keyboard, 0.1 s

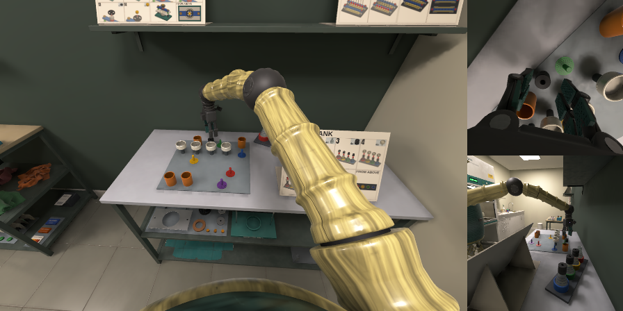R -132 551 870, 1 100 0, 44 0 -90, 54. Base. Head -13 40. Camera 644, 0 64 76, 100 0 0

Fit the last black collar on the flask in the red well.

> a3 f3
